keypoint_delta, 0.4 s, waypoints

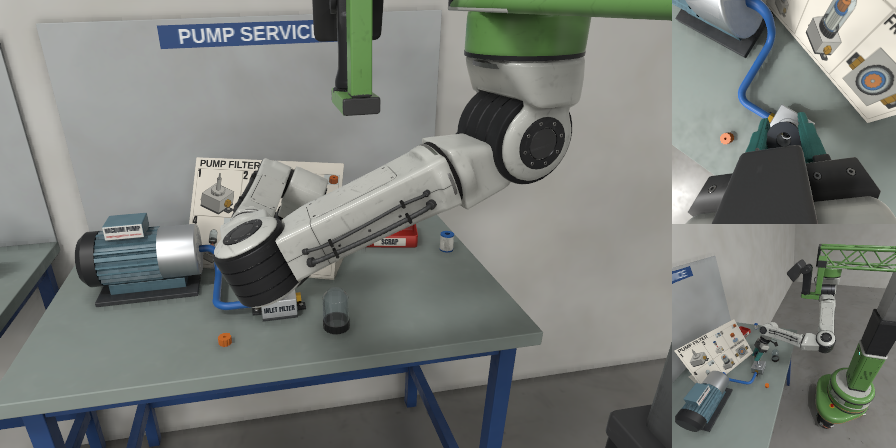R -157 527 972, -40 85 35, 65 0 76, 39. Base. Camera 1508, -1 42 91, 100 3 0

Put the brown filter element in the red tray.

R529427524508501513508501499
